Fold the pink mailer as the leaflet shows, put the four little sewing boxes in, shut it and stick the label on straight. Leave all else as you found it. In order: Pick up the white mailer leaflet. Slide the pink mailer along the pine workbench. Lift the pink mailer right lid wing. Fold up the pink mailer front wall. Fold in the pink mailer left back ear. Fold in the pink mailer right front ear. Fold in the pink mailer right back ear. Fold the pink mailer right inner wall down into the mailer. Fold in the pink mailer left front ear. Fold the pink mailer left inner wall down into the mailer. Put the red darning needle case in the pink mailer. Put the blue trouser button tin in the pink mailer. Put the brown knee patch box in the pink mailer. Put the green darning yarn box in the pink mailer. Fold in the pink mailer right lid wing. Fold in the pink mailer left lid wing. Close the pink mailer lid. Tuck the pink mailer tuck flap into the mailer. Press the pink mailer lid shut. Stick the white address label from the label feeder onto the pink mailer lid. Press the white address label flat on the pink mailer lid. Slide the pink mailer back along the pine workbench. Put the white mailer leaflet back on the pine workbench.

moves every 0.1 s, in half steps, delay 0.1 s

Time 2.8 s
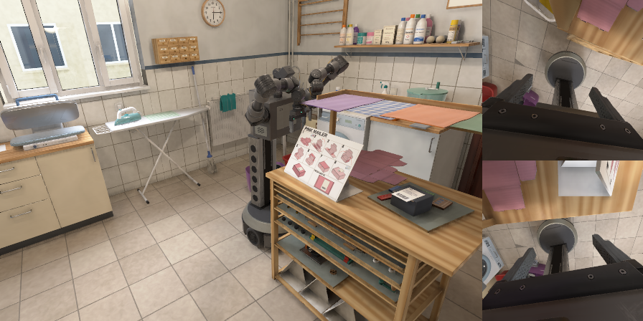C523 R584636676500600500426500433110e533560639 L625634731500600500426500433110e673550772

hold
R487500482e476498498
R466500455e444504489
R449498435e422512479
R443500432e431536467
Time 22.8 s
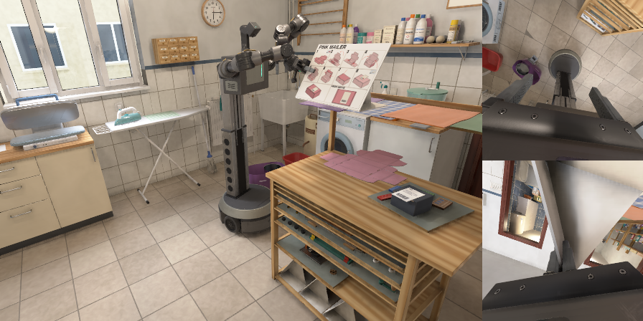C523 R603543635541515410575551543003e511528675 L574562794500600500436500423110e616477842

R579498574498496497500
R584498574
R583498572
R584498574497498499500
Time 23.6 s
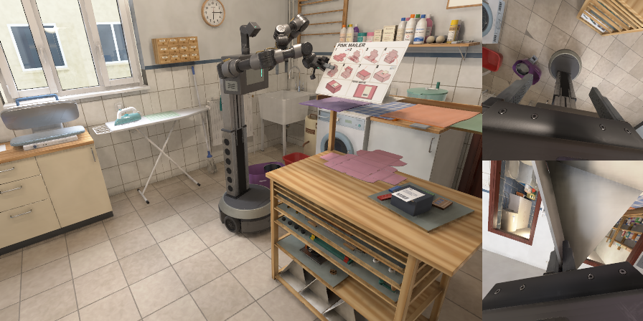C523 R635544662543515411574550544003e544529701 L574562794500600500436500423110e616477842

R578500568496496498500
R574506565
R564514557
R554530544
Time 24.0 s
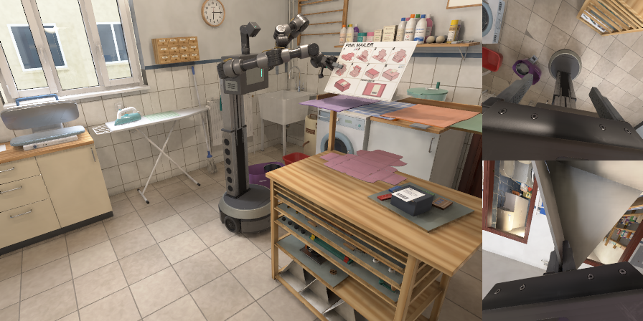C523 R650546675544515412573551545003e555530718 L574562794500600500436500423110e616477842

R541540529
R521532515
hold
hold
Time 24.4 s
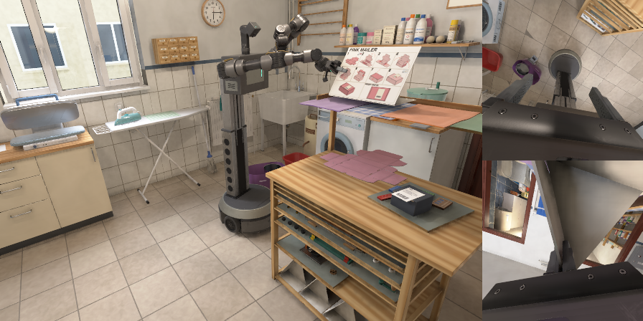C523 R656552679545515412573551545003e559534725 L575562794500600500436500423110e616477842

hold
hold
hold
hold
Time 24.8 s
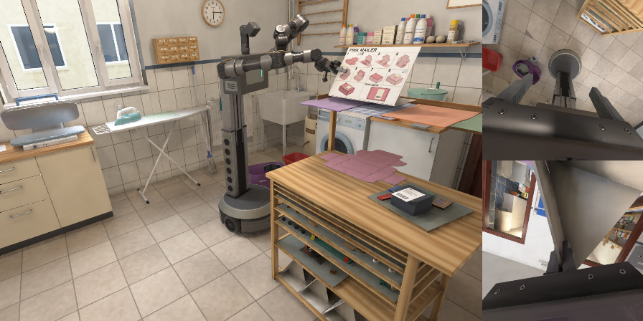C523 R655552679545515412573550546003e559534725 L574562794500600500436500423110e616477842

hold
R500496500
hold
hold
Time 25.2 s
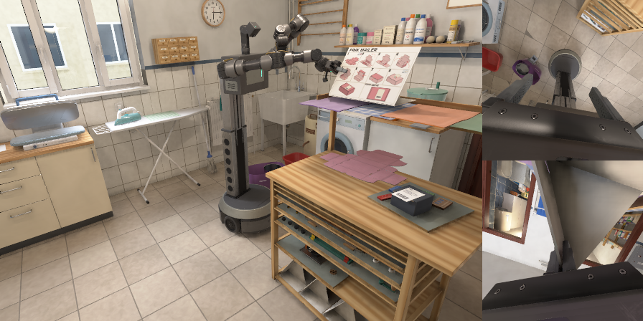C523 R656552679545515412573550546003e559534725 L574562794500600500436500423110e616477842

hold
R498512501
R496528500499500498500
R496536500500502500500
R496528498502502499500
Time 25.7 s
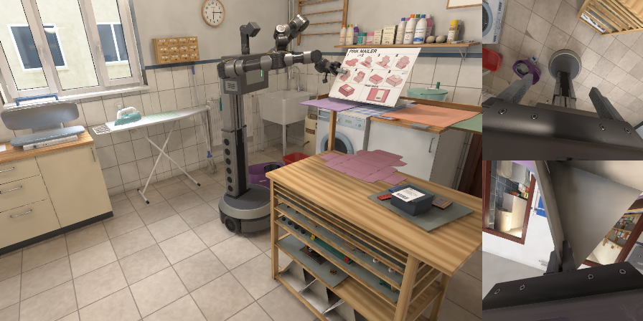C523 R655556679545515412573550546003e559536724 L574562794500600500436500423110e616477842

R497522499500502500500
R496516500499502498500
R494512501499502498500
R496512500501502502500
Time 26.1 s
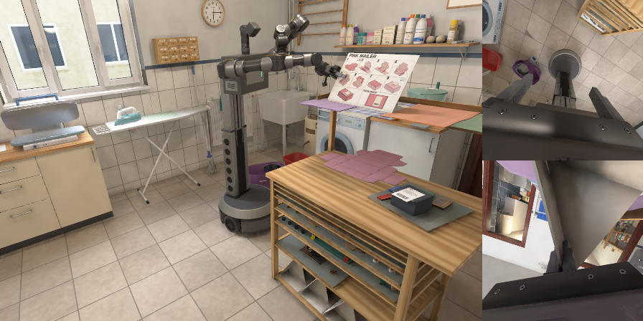C523 R655561679543516411574550545003e559539724 L574562794500600500436500423110e616477842

R495512499504504502500
R495516499507504503500
hold
R496514498
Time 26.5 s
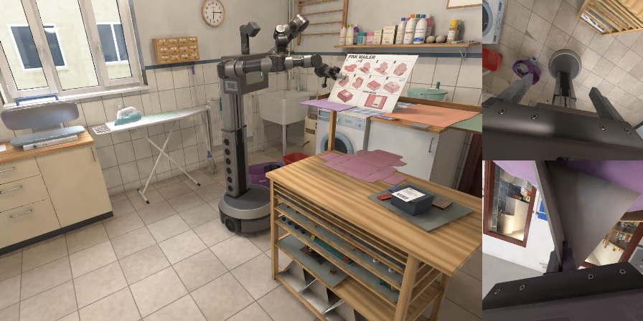C523 R654561679543516411574550545003e559539725 L574562794500600500436500423110e616477842

L501500497
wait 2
R498508497
R498504497507502503540
R498502497507502503540
R498502497507502503540
